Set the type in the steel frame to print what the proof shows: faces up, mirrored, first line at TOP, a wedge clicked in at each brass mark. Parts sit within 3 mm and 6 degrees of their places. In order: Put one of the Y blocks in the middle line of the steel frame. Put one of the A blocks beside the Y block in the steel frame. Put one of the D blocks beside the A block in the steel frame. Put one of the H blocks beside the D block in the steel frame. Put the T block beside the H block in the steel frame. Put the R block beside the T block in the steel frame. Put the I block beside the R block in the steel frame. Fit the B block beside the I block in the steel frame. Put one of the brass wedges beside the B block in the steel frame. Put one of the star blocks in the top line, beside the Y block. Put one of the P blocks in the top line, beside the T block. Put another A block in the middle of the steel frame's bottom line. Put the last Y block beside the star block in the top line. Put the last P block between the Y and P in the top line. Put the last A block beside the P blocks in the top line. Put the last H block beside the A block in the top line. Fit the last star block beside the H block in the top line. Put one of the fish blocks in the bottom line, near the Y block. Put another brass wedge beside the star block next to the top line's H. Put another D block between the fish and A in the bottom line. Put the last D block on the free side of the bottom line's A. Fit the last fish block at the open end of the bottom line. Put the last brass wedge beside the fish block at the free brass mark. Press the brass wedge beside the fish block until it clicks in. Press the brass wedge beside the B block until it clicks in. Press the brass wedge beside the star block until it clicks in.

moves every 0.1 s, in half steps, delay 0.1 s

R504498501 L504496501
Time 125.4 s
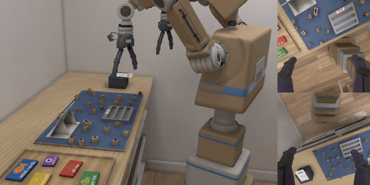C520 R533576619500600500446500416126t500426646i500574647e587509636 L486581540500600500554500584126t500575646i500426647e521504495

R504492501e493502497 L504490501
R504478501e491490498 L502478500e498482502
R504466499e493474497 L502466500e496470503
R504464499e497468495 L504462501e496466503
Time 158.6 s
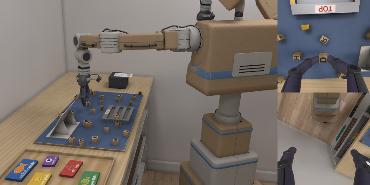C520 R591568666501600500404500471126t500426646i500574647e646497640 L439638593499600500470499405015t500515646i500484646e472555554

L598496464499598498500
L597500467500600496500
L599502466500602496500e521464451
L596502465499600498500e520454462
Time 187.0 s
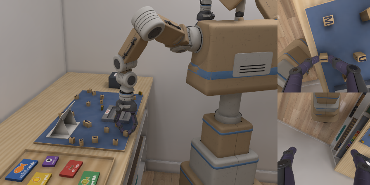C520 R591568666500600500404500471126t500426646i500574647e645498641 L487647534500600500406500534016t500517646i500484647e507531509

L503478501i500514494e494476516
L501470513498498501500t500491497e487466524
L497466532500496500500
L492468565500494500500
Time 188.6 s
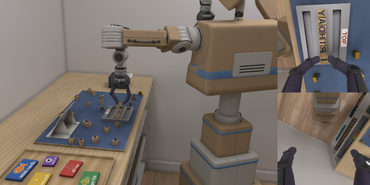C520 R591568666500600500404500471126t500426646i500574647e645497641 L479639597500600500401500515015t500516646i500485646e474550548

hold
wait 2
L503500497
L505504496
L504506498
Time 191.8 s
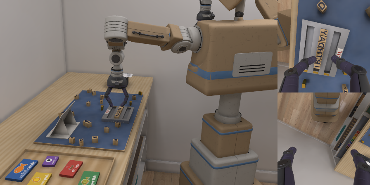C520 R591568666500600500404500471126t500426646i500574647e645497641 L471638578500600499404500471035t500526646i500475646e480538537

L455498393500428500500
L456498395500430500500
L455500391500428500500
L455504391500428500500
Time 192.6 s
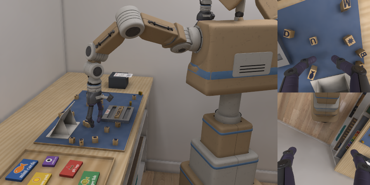C520 R591568666500600500404500471126t500426646i500574647e645498641 L452641534501600500475501403035t500526646i500475646e491533522

L460504402498436501500
L467500418498446501500
L478498442498460501500
L487498466499476503500
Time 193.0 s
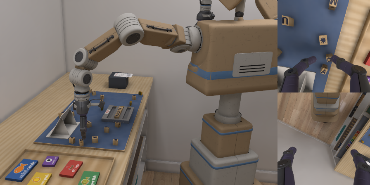C520 R591568666500600500404500471126t500426646i500574647e645498641 L444642516501600501516500401035t500526646i500475646e490538521

L495498485
L502496495500498500500
hold
hold
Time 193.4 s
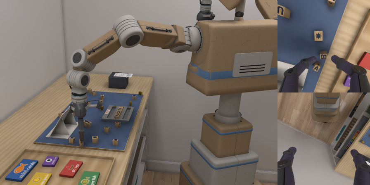C520 R591568666500600500404500471126t500426646i500574647e645498641 L443642514501600501521500402035t500526646i500475646e490539521

L500512500499502503500t500495500i500505500
L499526498497504503500
L499522498t500495500
L502510499t500495500i500505500
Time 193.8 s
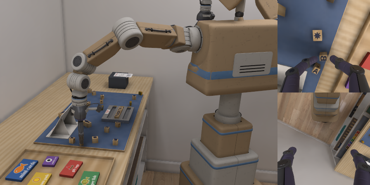C520 R591568666500600500404500471126t500426646i500574647e645498641 L442647514500600499519499402025t500521646i500479646e489542521

L504502500t500495500i500505500
L504498500t500495500i500505500
Lt500495500i500505500
L502496499t500499499i500502499
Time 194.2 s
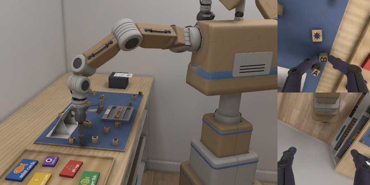C520 R591568666500600500404500471126t500426646i500574647e645497641 L443647514500600499519499402017t500517646i500483647e489542521

L502488499t500496498i500507497
L503478503500502500500t500493497i500512495
L509468511500508500500t500492497i500513495
L515464524500516500500t500492497
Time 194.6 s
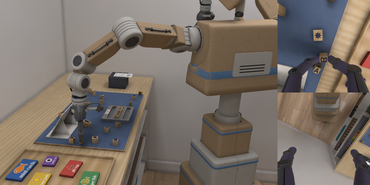C520 R591568666501600500404500471126t500426646i500574647e645498641 L444642516499600499515499401015t500516646i500484646e490539521

L525468550500532500500t500492497
L535474576500548500500
L542482593502558499500
L548490606502568499500
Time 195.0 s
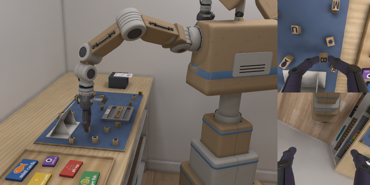C520 R591568666501600500404500471126t500426646i500574647e645498641 L451638534499600499477499403015t500516646i500484646e493531521

L551496611502570499500
L551496611502570499500e480500524
L551498611501572497500e473510528
L551500611500572500500
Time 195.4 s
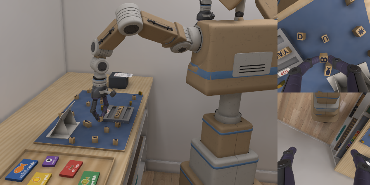C520 R591568666500600500404500471126t500426646i500574647e645497641 L462638559499600499429499430015t500516646i500484646e489529526

L551502613500572500500
L550500609502570499500
L550500609502570499500
L550500609500570500500
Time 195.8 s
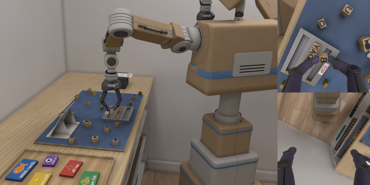C520 R591568666500600500404500471126t500426646i500574647e645497641 L471638580499600500404499470015t500516646i500484646e480537537

L545500598500562500500
L538500584500552500500
L527498560500538500500
L518498534500522500500
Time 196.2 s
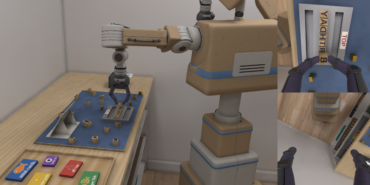C520 R591568666500600500404500471126t500426646i500574647e645497641 L479639599499600500401499510015t500516646i500484646e473551550

L511498515500510500500
hold
hold
hold
L502498499
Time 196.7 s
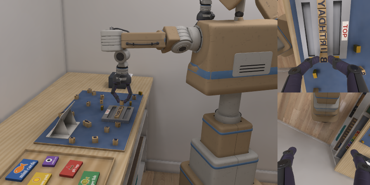C520 R591568666500600500404500471126t500426646i500574647e645497641 L480639601499600500401499515015t500516646i500484646e473553552

L502500499
L502504499
L502506499
L502506499
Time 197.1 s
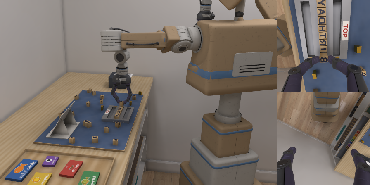C520 R591568666500600500404500471126t500426646i500574647e645497641 L480641601500600500401500515015t500516646i500484646e473554552

L502506499
L502506499
L502506499
L503506497
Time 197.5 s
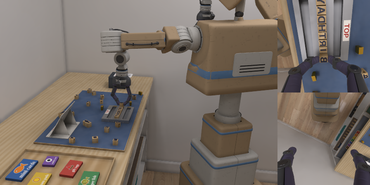C520 R591568666500600500404500471126t500426646i500574647e645497641 L480643601499600500401499515015t500516646i500484646e472555553

L503506497
L502506499
L502506499
L503504497
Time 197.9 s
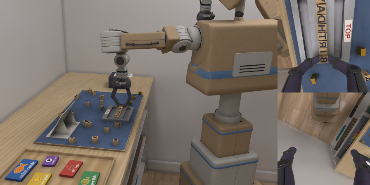C520 R591568666500600500404500471126t500426646i500574647e645497641 L480645601499600500401499515015t500516646i500484646e472555553

L503500492
L502496490
L499496489
L501496488
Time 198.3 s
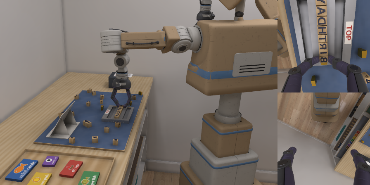C520 R591568666500600500404500471126t500426646i500574647e645497641 L479645599499600500401499515015t500516646i500484646e473554552

L501496488
L501498493
L503500497
L504502498
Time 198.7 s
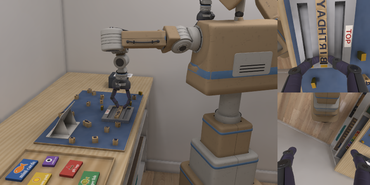C520 R591568666500600500404500471126t500426646i500574647e645497641 L479645598499600500401499515015t500516646i500484646e473553551

hold
L502498499
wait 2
L502496499t500496498i500506498
Lt500501500i500501500
Lt500502500i500498500
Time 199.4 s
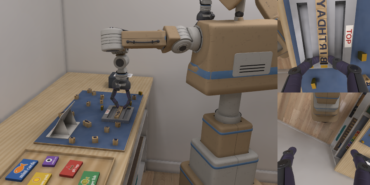C520 R591568666500600500404500471126t500426646i500574647e645497641 L479646598499600500401499515016t500517645i500484646e473553551

Lt500504500i500496500
L504494498t500507500i500492500
L504492498t500507500i500492500
L502482499i500494500
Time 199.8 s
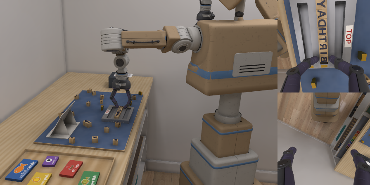C520 R591568666500600500404500471126t500426646i500574647e645497641 L479645598499600500401499515029t500524646i500478646e473553551

L502470499500502500500
L506466504500512500500
L509470509500522500500
L514480520500542500500
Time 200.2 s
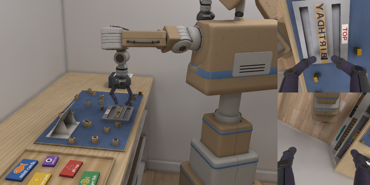C520 R591568666500600500404500471126t500426646i500574647e645497641 L480639599499600501403499523034t500526646i500475646e473551550

L518488529500558500500
L514494522500544500500
L509496511500524500500
L507498506500514500500e497508508
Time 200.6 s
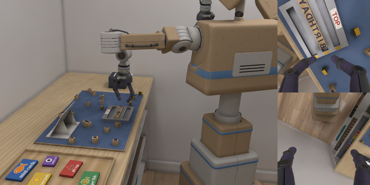C520 R591568666500600500404500471126t500426646i500574647e645497641 L483638604500600501416499554034t500526646i500475646e472556555

L505498506500512500500e497506508
Re497500493 L505496506500514500500e499494512
L507496506500514500500
L507494506500516500500
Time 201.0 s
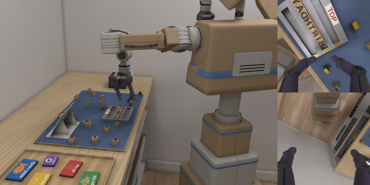C520 R591568666501600500404501471126t500426646i500574647e646497640 L483638606500600501421500561034t500526646i500475646e472556556

L507496506500514500500
L507498506500514500500
L505498506500514500500
L505498506500512500500
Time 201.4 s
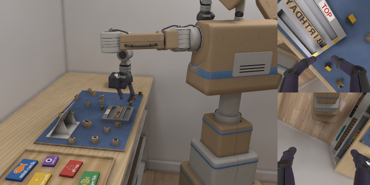C520 R591568666500600500404500471126t500426646i500574647e646497640 L484638607501600500428500569034t500526646i500475646e472556558

L507498506501512502500
L507498506501514502500
L509500511500524500500
Re494502496 L517506527500554500500e497500537
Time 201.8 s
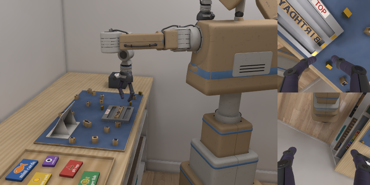C520 R591568666500600500404500471126t500426646i500574647e646497640 L485639609500600500438500578034t500526646i500475646e471557561

L525512539500578500500e497500552
L525512541500580500500e499500555
L521508532500566500500e500494544
L514502522500546500500e502492532
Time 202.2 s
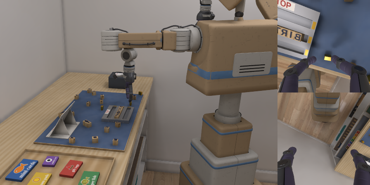C520 R591568666500600500404500471126t500426646i500574647e646497640 L490642618501600500489500599034t500526646i500475646e471556572

L509498511500526500500e501492517
L506498504502512499500e500496509
hold
hold
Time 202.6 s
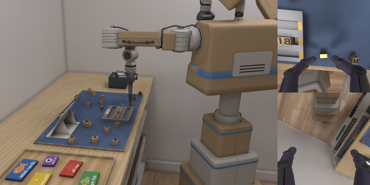C520 R591568666500600500404500471126t500426646i500574647e646497640 L491642619501600500502500600034t500526646i500475646e471555574

hold
L504510498501498502500t500496500i500504500
L505524498500498504500
L503522497
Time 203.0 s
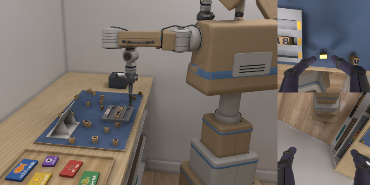C520 R591568666500600500404500471126t500426646i500574647e646497640 L491645619500600500501500600029t500523646i500477646e471556575

L502512499t500496500i500504500
Lt500496500i500504500
hold
Lt500496500i500504500
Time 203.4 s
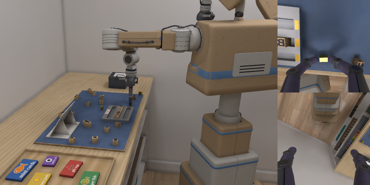C520 R591568666500600500404500471126t500426646i500574647e646497640 L491647619499600500501500600021t500518646i500481646e471557576

L504494498t500496501i500504501
L504486498
L501478497500498500500t500499499i500502499
L499470494500490500500t500496498i500507497
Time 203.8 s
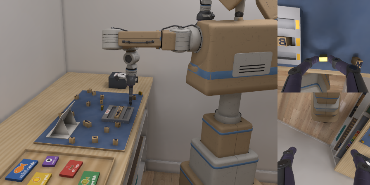C520 R591568666500600500404500471126t500426646i500574647e646497640 L491645619499600500500500600017t500516647i500482647e471556575

L497464488500478500500t500493496i500512494e498484486
L491466480500458500500t500492497i500512495e496482477
L486476474500438500500t500491497i500512496
L480484465500420500500
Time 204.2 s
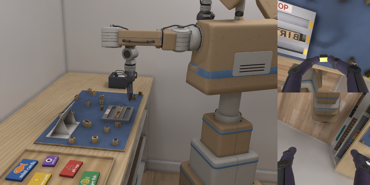C520 R591568666500600500404500471126t500426646i500574647e646496640 L488639614499600500462500593015t500516646i500484646e471553569

L478490462500412500500
L477496460498408501500
L478500462498410501500
L480500465500418500500
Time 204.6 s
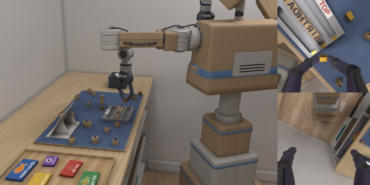C520 R591568666500600500404500471126t500426646i500574647e646496640 L483638607500600499416500554015t500515646i500484646e471554559

L484500470500430500500
L488498479500450500500
L493496485500468500500
L498496492498486501500
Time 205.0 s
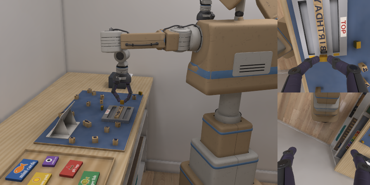C520 R591568666500600500404500471126t500426646i500574647e646496640 L480639602500600500401500516015t500515646i500484646e472555553

hold
L504496500500500500500
L504496498
hold
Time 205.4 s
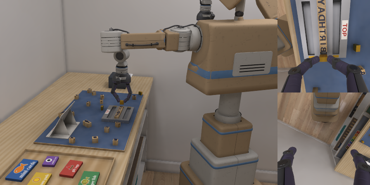C520 R591568666500600500404500471126t500426646i500574647e646496640 L480639602500600499401500514015t500515646i500484646e472555553

L502498499
L501500497
L501502497
L503504497
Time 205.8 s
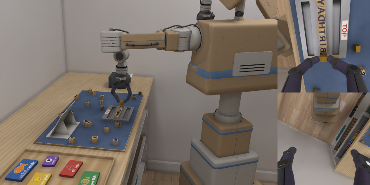C520 R591568666500600500404500471126t500426646i500574647e646496640 L479639602500600499401500515015t500515646i500484646e472555553

L504506498
L502508499
L502508499
L504506498
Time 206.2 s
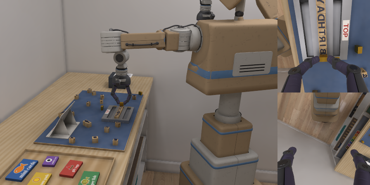C520 R591568666500600500404500471126t500426646i500574647e646496640 L480642602500600499401500515015t500515646i500484646e472555554

L503506497
L502506499
L502506499
L502508499
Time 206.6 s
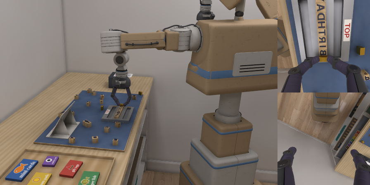C520 R591568666500600500404500471126t500426646i500574647e646496640 L480644602500600499401500515015t500515646i500483646e472555554

L504508498
hold
hold
L501496497
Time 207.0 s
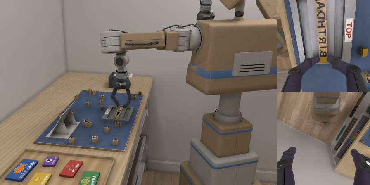C520 R591568666500600500404500471126t500426646i500574647e646496640 L480645602500600499401500515015t500515646i500483646e472556554

hold
Lt500494498i500510497
Lt500498499i500503499
L502494499t500501500i500499500
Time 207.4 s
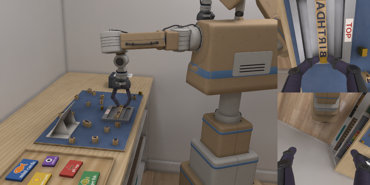C520 R591568666500600500404500471126t500426646i500574647e646496640 L480645601500600499401500515016t500515646i500483646e472556554

Lt500503500i500497500
Lt500505500i500495500
Lt500510500i500492500
L504492498t500507500i500494500
